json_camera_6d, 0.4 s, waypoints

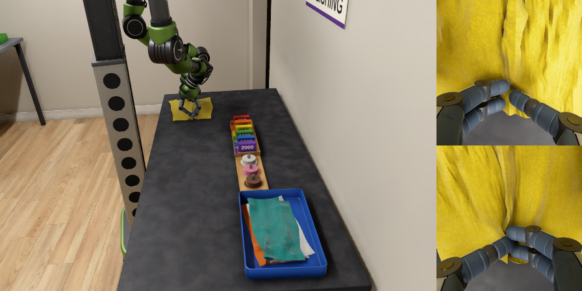R -129 -146 1692, 5 86 51, 100 -7 2, 0, tips 0 -4 137, 12 5 142, -12 7 141. L -140 -239 1852, 5 86 51, -100 7 -2, 1, tips 0 8 140, 12 -8 143, -12 -11 143. Base. Camera 737, -5 -86 -50
{"right": {"position": [-0.129, -0.146, 1.692], "rotation": [-0.054, -0.506, 0.861, 0.997, -0.075, 0.019], "gripper": 0.000, "thumb": [0.000, -0.004, 0.137], "index": [0.012, 0.005, 0.142], "middle": [-0.012, 0.007, 0.141]}, "left": {"position": [-0.140, -0.239, 1.852], "rotation": [0.054, 0.504, -0.862, -0.997, 0.073, -0.020], "gripper": 0.001, "thumb": [0.000, 0.008, 0.140], "index": [0.012, -0.008, 0.143], "middle": [-0.012, -0.011, 0.143]}, "base": [0.000, 0.000, 0.000]}

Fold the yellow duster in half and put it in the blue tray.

{"right": {"position": [-0.130, -0.146, 1.691], "rotation": [-0.054, -0.507, 0.860, 0.997, -0.075, 0.018], "gripper": 0.000, "thumb": [0.000, -0.004, 0.140], "index": [0.012, 0.001, 0.142], "middle": [-0.012, 0.006, 0.143]}, "left": {"position": [-0.141, -0.240, 1.852], "rotation": [0.054, 0.503, -0.862, -0.997, 0.074, -0.020], "gripper": 0.028, "thumb": [0.000, 0.024, 0.147], "index": [0.012, -0.022, 0.147], "middle": [-0.012, -0.022, 0.148]}, "base": [0.000, 0.000, 0.000]}
